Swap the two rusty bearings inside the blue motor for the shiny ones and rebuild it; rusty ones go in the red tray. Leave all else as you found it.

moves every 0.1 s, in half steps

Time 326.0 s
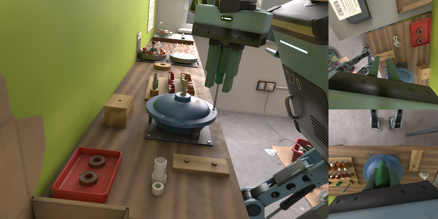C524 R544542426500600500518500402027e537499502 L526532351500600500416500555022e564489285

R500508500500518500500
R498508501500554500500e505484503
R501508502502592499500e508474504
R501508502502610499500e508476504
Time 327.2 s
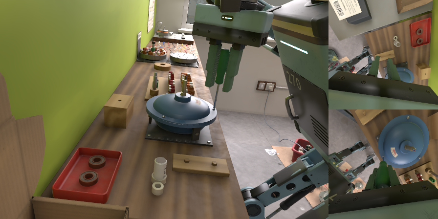C524 R545542426500600500405500531027e543482503 L526531351500600500416500555022e564489285

R500508500500614500500e514470497
R500508500502616499500e515468493
R499508498502616499500e516464492
R500508500502614499500e518464490
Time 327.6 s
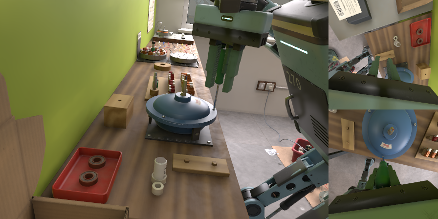C524 R545542426500600500470500595027e546475502 L526532351500600500416500555022e564489285

R498508501500614500500e520464489
R498508501500614500500e521462489
R498508501502616499500e522462484
R498508501502616499500e525460481
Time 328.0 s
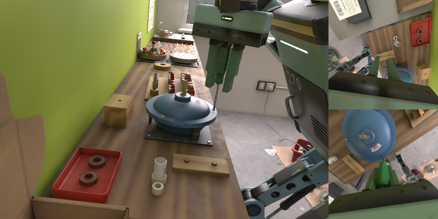C524 R545542426500600499551500586027e551467500 L526532351500600500416500555022e564489285

R498506501503614501500
R498506501503616501500
R499506503502608499500
R499506503502568499500
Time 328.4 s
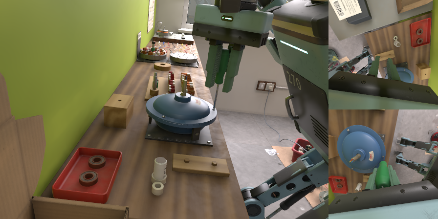C524 R545542425500600499595500531027e557459497 L526532350500600500416500555022e564489285

R499506503503526501500
hold
hold
R499496503
R499486503502492499500e492510509
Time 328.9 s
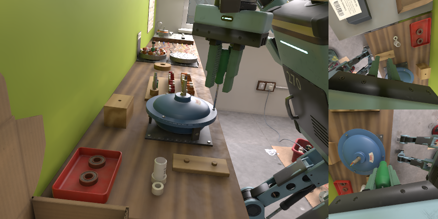C524 R545542426500600499598500520027e558458496 L526532350500600500416500555022e564489285

R500480500502454499500e461552528
R502480499501416502500e443582532
R500482500501396502500e455570524
R500482500500390500500e472546511
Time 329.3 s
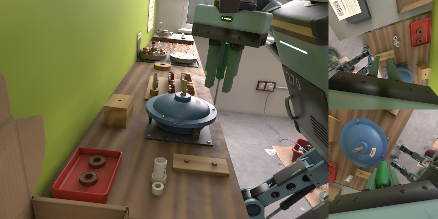C524 R545538426500600500575500566027e549470501 L525532351500600500416500555022e564489285

R501482497500390500500e481532506
R502484499500392500500e483530506
R500490500500392500500e482532504
R501496502500392500500e483532506
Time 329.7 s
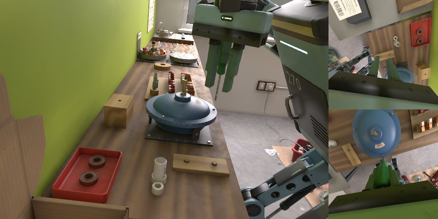C524 R545535426500600500503500600027e545477502 L526532351500600500416500555022e564489285

R501500502500390500500
R500500500500390500500
R500500500500394500500e492518501
R498500501498396501500
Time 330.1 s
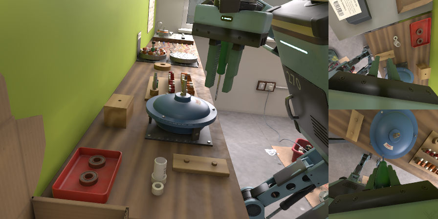C524 R545535426500600501430499572027e542484503 L525532351500600500416500555022e564489285

R501500502498394501500
R499502503500392500500e487532498
R498500501500392500500
R497500499500390500500
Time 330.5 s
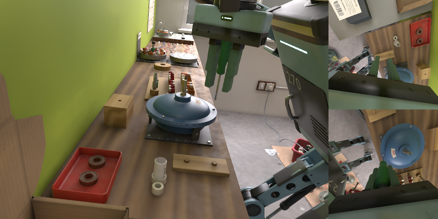C524 R545535426500600500400500501027e540490503 L525532351500600500416500555022e564489285

R497500499500390500500e489528493
R498500501500390500500
R500500500500390500500
R499500498500392500500
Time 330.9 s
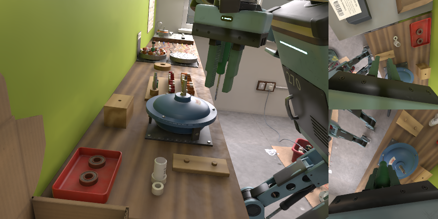C524 R545535426500600500431500428027e537497501 L526532351500600500416500555022e564489285

R499500498500392500500e491526492
R499500498500392500500
R499500498500402500500e500498500
R499500498500420500500e510464511
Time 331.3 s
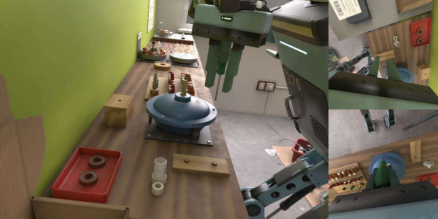C524 R544535426500600500493500400027e536501499 L525532351500600500416500555022e564489285

R500498500498446501500
R502498499498468501500e504488505
R500502500500486500500
hold
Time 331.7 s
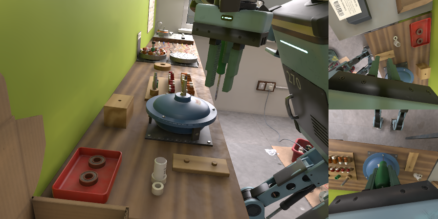C524 R544535426500600500529500404027e537497501 L526531351500600500416500555022e564488285

hold
hold
R500524500500510500500
R501546502500518500500
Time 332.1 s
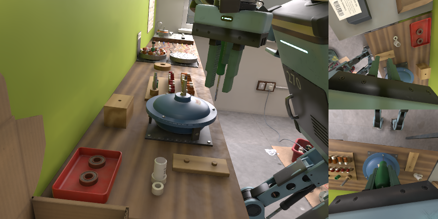C524 R544537426500600500526500404027e537498501 L526532351500600500416500555022e564488285

R501542502
R500522500500506500500
R500510500500506500500
R500508500502518499500
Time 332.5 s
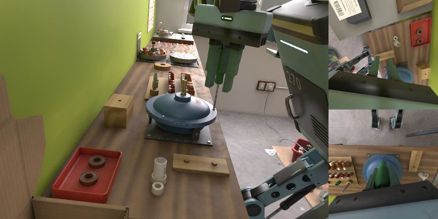C524 R544542426500600500520500402027e537501502 L526532351500600500416500555022e564488285

R501508502502554499500
R501508502502592499500e506480504
R501508502500610500500e509472508
R501508502502616499500
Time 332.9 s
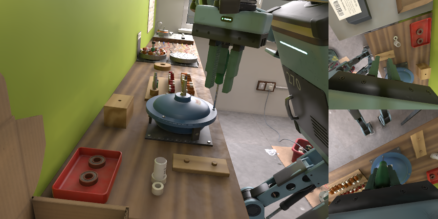C524 R545542426500600500463500407027e538497502 L526532351500600500416500555022e564489285

R503508501502616499500
R503508501502614499500
R503508501500616500500e510472505
R501508502500616500500e512468504
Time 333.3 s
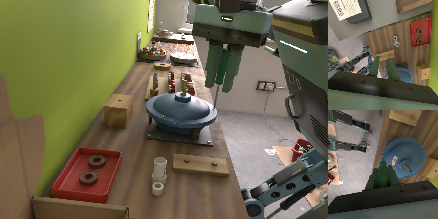C524 R545542426500600500410500457027e540491503 L526532351500600500416500555022e564489285

R501508502499616498500e513470500
R500508500501616497500e511472501
R502508499502616499500e511470496
R502508499502616499500e513466496
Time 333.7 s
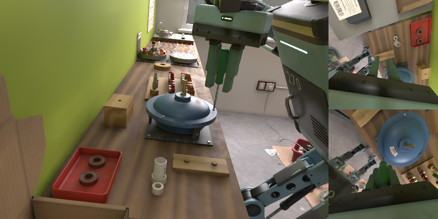C524 R545542426500600500413500549027e542484503 L526532351500600500416500555022e564489285

R502508499502616499500
R500508500502614499500
R500508500502614499500
R500508500500616500500e518464492
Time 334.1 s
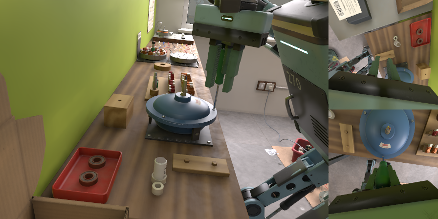C524 R545542426500600500469500595027e545477502 L526532351500600500416500555022e564489285

R500508500502616499500e520460491
R498508501502616499500e521460489
R498508501502616499500
R498508501502616499500
